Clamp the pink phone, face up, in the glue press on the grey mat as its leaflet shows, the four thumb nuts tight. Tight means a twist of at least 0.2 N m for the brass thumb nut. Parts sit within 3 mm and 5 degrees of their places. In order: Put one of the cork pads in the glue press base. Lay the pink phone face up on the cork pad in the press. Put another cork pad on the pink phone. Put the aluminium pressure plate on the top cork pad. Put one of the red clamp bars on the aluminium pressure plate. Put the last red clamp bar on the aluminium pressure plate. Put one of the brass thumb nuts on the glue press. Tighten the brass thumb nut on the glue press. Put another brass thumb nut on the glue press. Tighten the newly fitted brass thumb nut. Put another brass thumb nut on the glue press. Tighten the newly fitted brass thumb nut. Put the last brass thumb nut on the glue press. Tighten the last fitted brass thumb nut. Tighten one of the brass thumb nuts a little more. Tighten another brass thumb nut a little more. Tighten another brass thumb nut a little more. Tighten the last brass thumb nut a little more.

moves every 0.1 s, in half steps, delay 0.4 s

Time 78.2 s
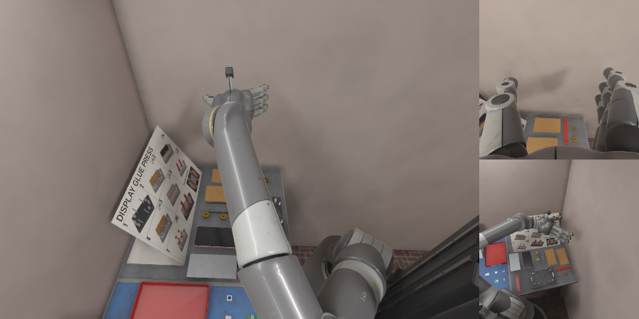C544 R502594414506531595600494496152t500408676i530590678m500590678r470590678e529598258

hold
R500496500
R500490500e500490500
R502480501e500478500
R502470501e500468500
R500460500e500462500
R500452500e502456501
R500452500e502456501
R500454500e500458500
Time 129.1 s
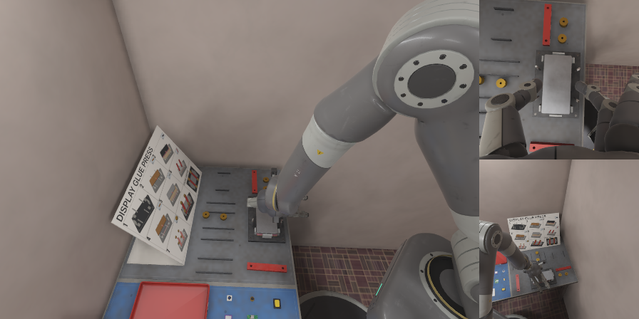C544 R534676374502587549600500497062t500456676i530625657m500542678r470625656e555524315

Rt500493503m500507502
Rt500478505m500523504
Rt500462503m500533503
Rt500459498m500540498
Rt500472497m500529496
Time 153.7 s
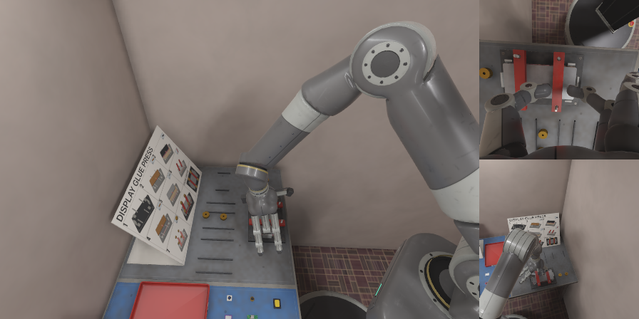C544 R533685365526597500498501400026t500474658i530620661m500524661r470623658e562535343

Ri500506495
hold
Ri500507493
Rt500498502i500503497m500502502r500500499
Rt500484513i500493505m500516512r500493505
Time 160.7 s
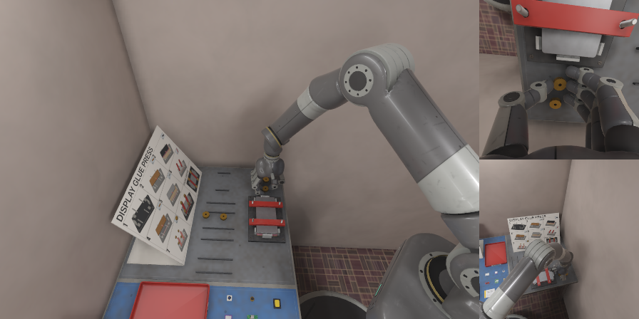C544 R536696411500600500400500499023t500478675i530520677m500524678r470521677e569549360

R521470407500418497500t500503499i500498500m500498500r500498500
R516490417500426497500t500499502i500498501m500498501r500498501
R507496458498464499500t500496502i500502501m500502501r500503501
Rt500500501i500500501m500499500r500501501
Rt500498501i500501501m500501500
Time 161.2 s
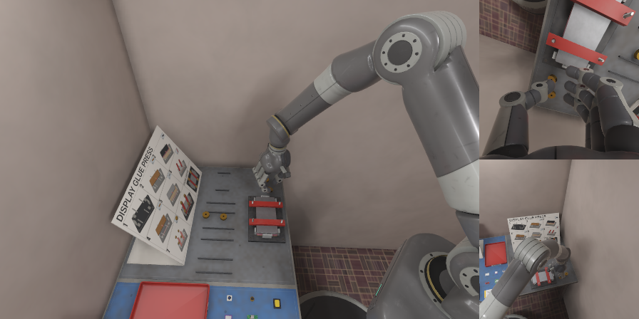C544 R539679400499600501406500466016t500481674i530520677m500520677r470520677e576534352

R500500500500500500500t500502500i500499500m500498500r500498500
Rt500504499i500497499m500497499r500497499
R500498507500506500500t500505498
R494496531500526500500t500499500i500501500m500501500r500501500
R487498556500548500500t500491501i500508501m500508501r500507501
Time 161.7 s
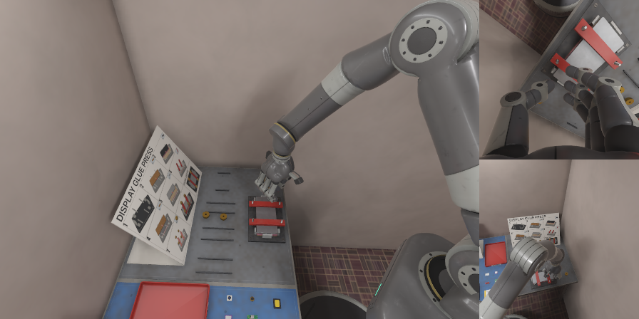C544 R540678392500600500418500443017t500479675i530520678m500520678r470521678e579529349

R483506578500570500500t500487502i500511501m500511501r500510501
R482520582499574502500t500489501
R487544556499550502500
R496558525500522500500
R500550507
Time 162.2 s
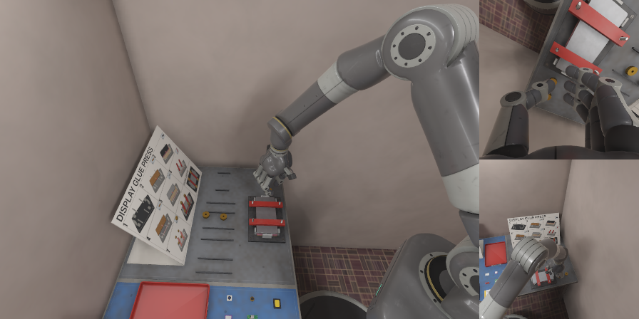C544 R539677400500600500406500467020t500478675i530522678m500522678r470522678e577531350

R500534500
R501516498502500501500
hold
R500498500
hold
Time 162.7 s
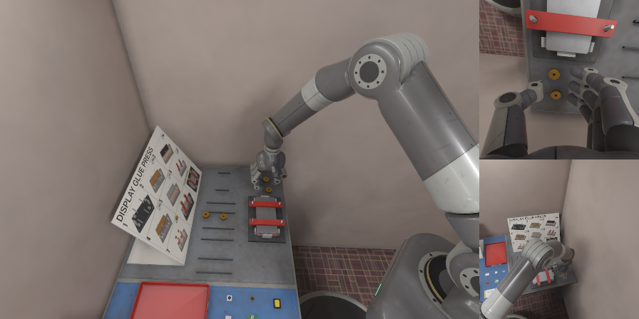C544 R536689411500600499400500499035t500470676i530529678m500528678r470528678e571544358

R501500498500504500500
R505500496500514500500
R509500495500522500500
R509500495500526500500
R509504495500526500500
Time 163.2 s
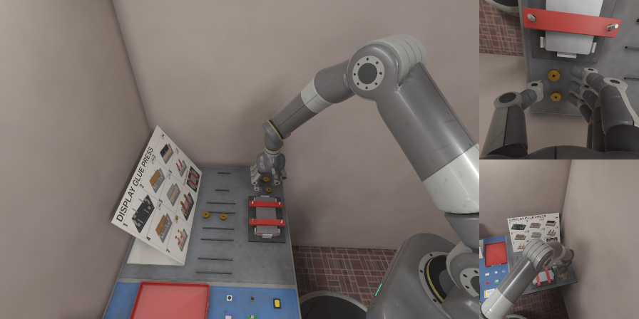C544 R536690411500600500400500499035t500470676i530529678m500528678r470528678e571545358

R506514495500520500500
R505522496500512500500
R504524498501506498500
R502522501
R500516500
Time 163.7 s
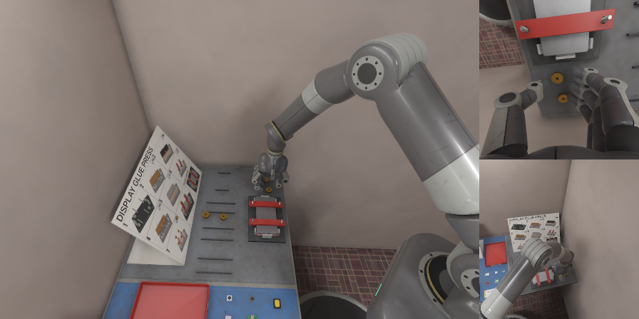C544 R539691409500600500402500520035t500470676i530529678m500528678r470528678e570544357

R500512500
hold
hold
Rt500502500i500497500m500498500r500498500
Rt500510500i500494500m500495500r500490500
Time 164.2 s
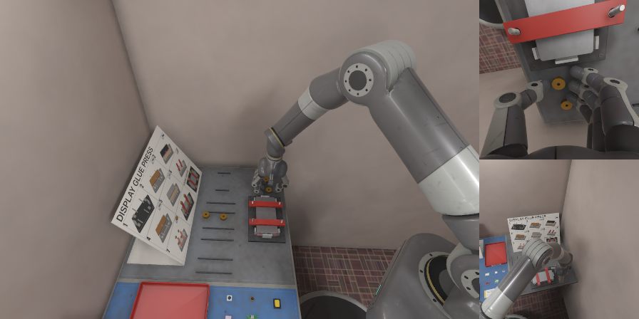C544 R539697409501600500403501524035t500470676i530529678m500528678r470528678e568547358

Rm500495500r500495500
Rt500505500i500494500m500495500r500495500
Rt500499500i500494500m500495500r500496500
Rt500502499i500499499m500499499r500499499
Rt500505498i500499499m500498499r500498499
Rt500509497i500499499m500498499r500498499
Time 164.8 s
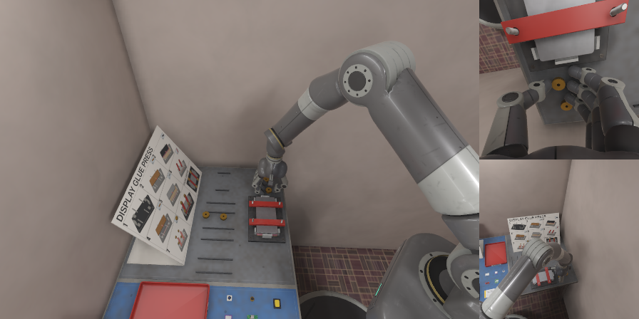C544 R539697409501600500403500524026t500476676i530524679m500525678r470522678e567548359

Rt500509497m500496498
Rt500507498i500498499m500495498
Rm500493498r500498500
Rt500504499m500492498
Rm500491498
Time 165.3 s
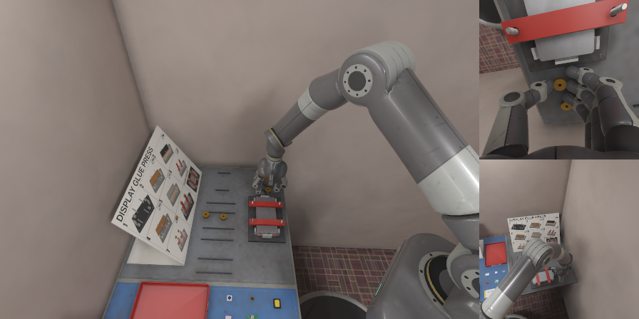C544 R539697409500600500403500524023t500478675i530521678m500524678r470520677e567548359

Ri500499500
R500480500
R501452498
R502426484500484500500i500499500m500492498
R505410464500460500500t500503499m500493498r500501500
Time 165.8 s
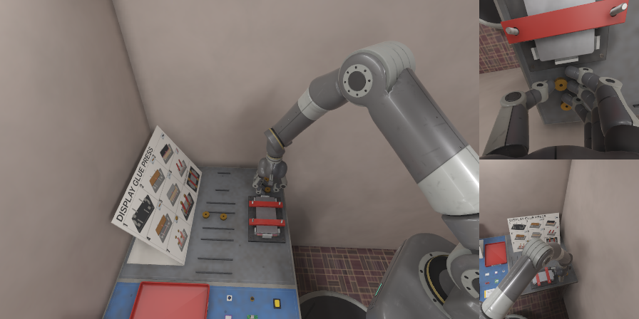C544 R539697409500600500403500524022t500480675i530519677m500525678r470517677e567548359

R511430440500434500500t500504499
R514466417498412499500t500505499m500492498r500500499
R514490407498400499500i500499500
R514494407498396499500r500499500
R516494407498398499500t500506498
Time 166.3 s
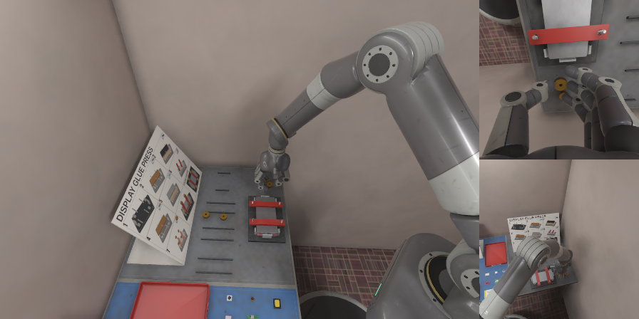C544 R540682405500600501401500510022t500480675i530518677m500525678r470517677e572536352

R515494408498402499500
R512498419498412499500
R510504435498428499500
R507514455497452500500
R504524475497474500500i500499500m500491497r500499500
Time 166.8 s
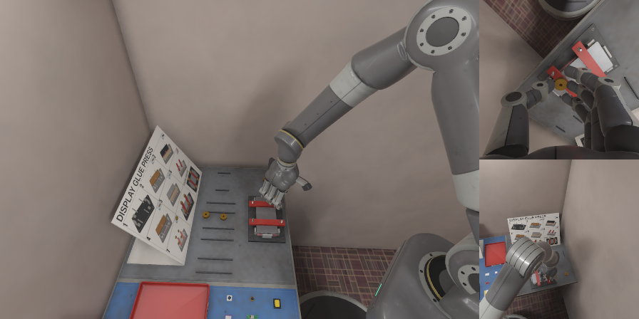C544 R544677381500600501433500426022t500480675i530517677m500525679r470517677e583524345

R502520491500490500500
R500508497500498500500t500504499i500501500
Rt500503499m500492498r500501500
Rt500501500i500502501m500493499r500502501
Rm500493498
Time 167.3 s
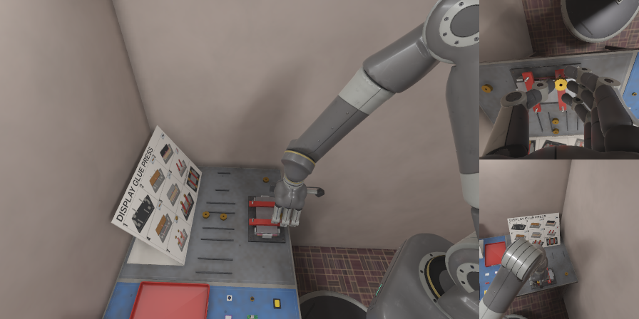C544 R546680365500600500485500401021t500480675i530517677m500525679r470516677e585522343

R500502503t500502499m500494498
R504504505t500503499
R504506505
R500508503
R500508500
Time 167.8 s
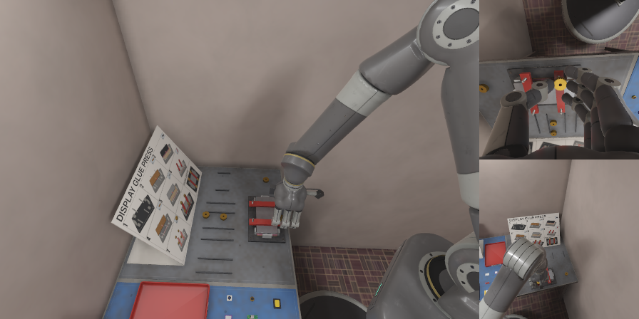C544 R546681365500600500486500401022t500479676i530518678m500524679r470517678e584523344

R500508500
hold
hold
hold
R500508500500550500500t500504499e474502488
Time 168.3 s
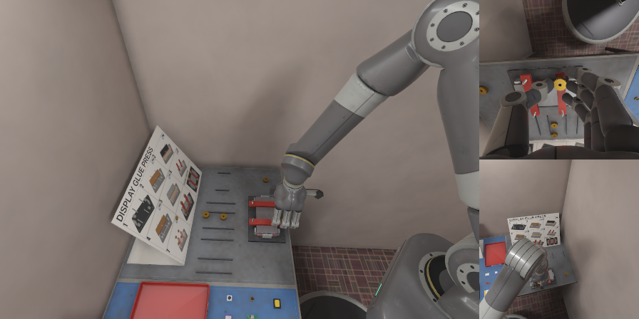C544 R546683366500600500486500401022t500478676i530519678m500523678r470518678e583524345

R500514500500600500500t500505499
R498510499501614498500t500505498i500499499r500500499
R500502497501616498500t500505498m500493498r500499499
R500502497500616500500t500506498i500498499
R497502498500616500500t500507498m500492498r500498500
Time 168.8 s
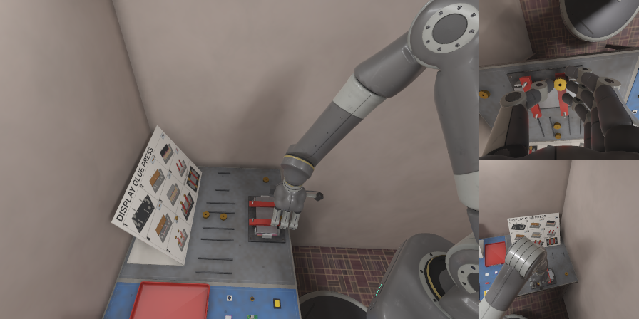C544 R547684366500600500471500404022t500478676i530519678m500524678r470518678e581524345

R498502499500616500500t500508497i500498500
R498502499500616500500t500509497m500492498
R497502500500616500500
R497502500500616500500
R497502500502616501500
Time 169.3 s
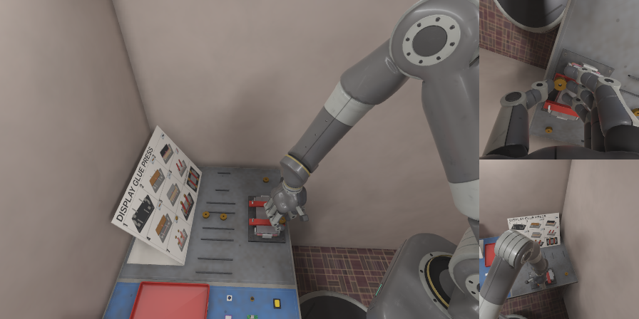C544 R547685365500600500401500484021t500479676i530517677m500524678r470517677e571524337

R498502503502616501500e464508468
R498502503500616500500
R498502503500616500500
R499502504500616500500
R500502503502616501500
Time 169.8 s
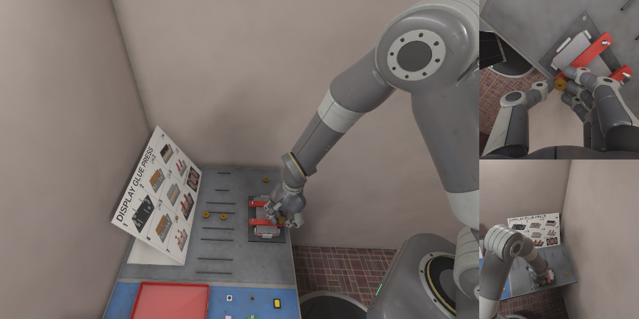C544 R547685365500600500443500582021t500479676i530516677m500523678r470515677e563525330

R500502503501616498500
R502502504501616498500
R502502504501616498500
R503502502500616500500
R503502502500616500500
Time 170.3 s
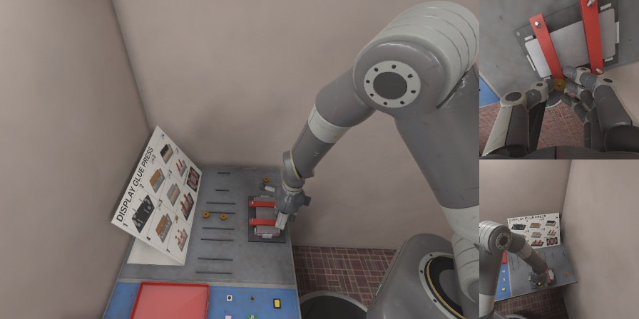C544 R546685365499600500550501587021t500479676i530516677m500523678r470515677e553528321

R504502501501616498500
R504502501501614498500
R504504501500612500500t500506498m500494498
R504504498498608499500t500502499m500498499
R504502498498604499500t500499500i500501500m500501500r500501500
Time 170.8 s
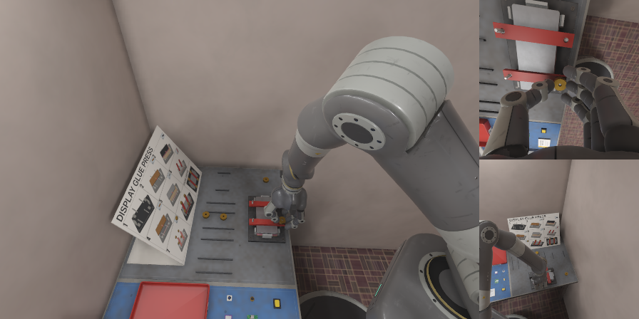C544 R546685365499600500600501493021t500479676i530516677m500523678r470515677e542535309

R504502498500540500500t500498500i500502500m500502500r500502500
R502502497500454500500t500497500i500504500m500503500r500504500
R503502500498404499500t500496500i500505500m500504500r500505500
R503502500498390499500t500495500i500507501m500503500r500508501
R500500500500388500500t500495500i500506501m500499500
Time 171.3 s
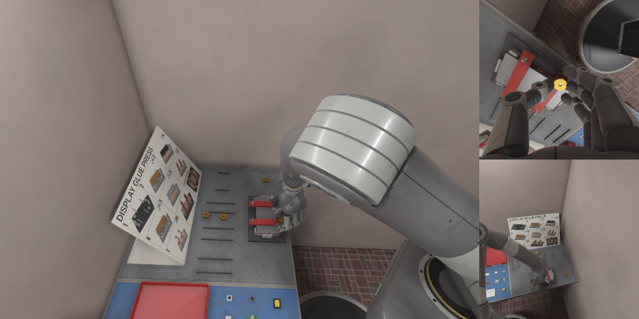C544 R546685366500600500542500409023t500478676i530516677m500524678r470515677e532545298

R500498500500390500500t500497500i500505501r500505501
R500498500500390500500t500499500
R500500500500386500500
R500500500500384500500r500501500
R500500500500384500500e536478538
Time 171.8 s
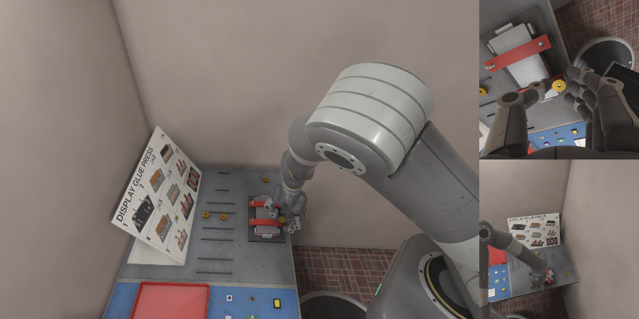C544 R546686365500600500594500466032t500473676i530523678m500528678r470523678e539537306

R500500500499384502500
R500500500499384502500
R502498501500384500500
R500498500500386500500
R501500498500386500500
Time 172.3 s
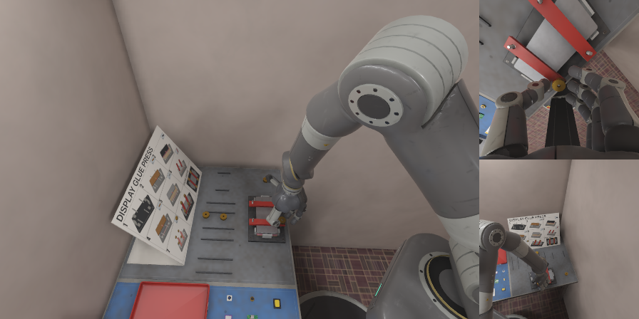C544 R546686365500600500573500569032t500471676i530525678m500526678r470526678e549530317

R500500500500386500500
R500500500498386499500
R500500500498384499500
R500500500500384500500
R502500501500384500500
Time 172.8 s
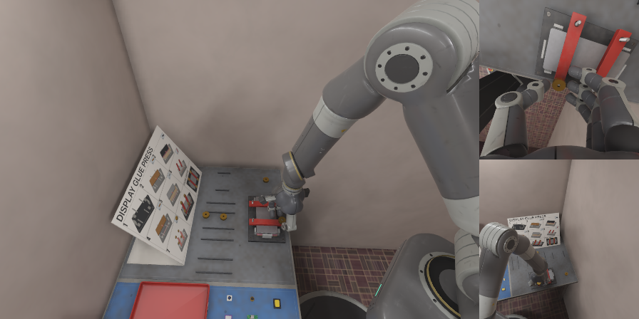C544 R546685365500600500470500595031t500471676i530525678m500526678r470526678e560526328

R500500500500386500500
R500500500500386500500
R500500500500384500500e526500522
R500500500500384500500
R500500500498386499500t500506500i500495500m500494500r500495500
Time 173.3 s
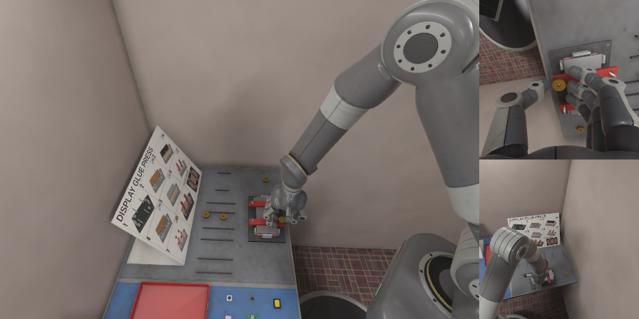C544 R546686365500600500401500514031t500471676i530525678m500526678r470526678e569525336

R500500500498386499500
R502500501500402500500i500495500m500494500r500495500
R502500501500450500500t500501500i500499500m500499500r500499500
R500500500500488500500t500504498i500499499m500496498r500499499
R500500500t500507497i500498499m500494498r500497499
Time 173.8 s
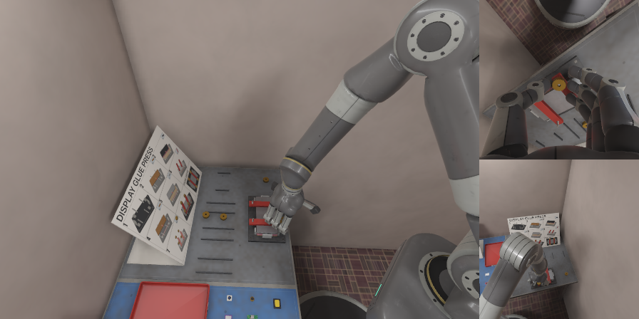C544 R546685365501600500444500417030t500472676i530525678m500525678r470525678e576525343

Rt500509497i500497499m500493498r500496499
R501498498500520500500m500493498r500497499
R501498498500564500500i500497499m500492497r500497499
R500500497500602500500t500508497m500491497
R500500497500616500500e466496472
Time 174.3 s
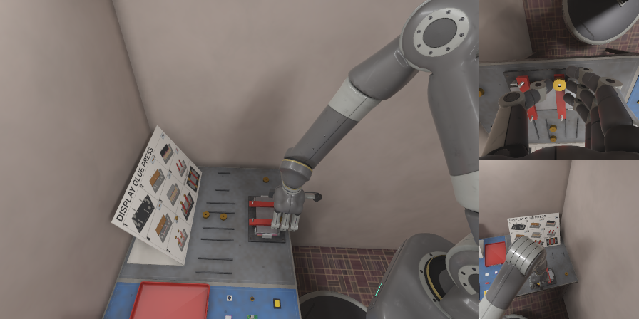C544 R546686365500600500487500401023t500477676i530520677m500523679r470520678e580526346

R498498499500618500500
R498498499500618500500
R498498499502616501500
R498498499502616501500
R498498499500616500500
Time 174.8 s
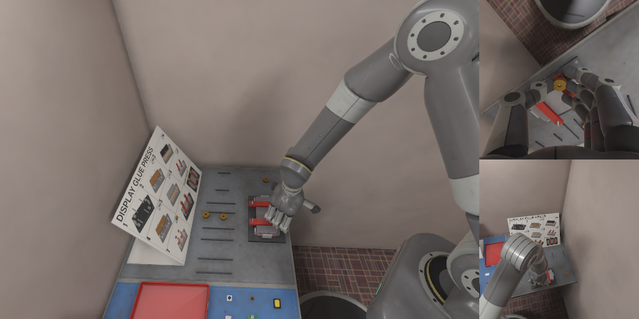C544 R547686365500600500428500431021t500478675i530517676m500523678r470516676e575525341

R497500500500616500500
R499498502500616500500
R499498502500616500500e464504465
R499500502500616500500
R499498502500616500500
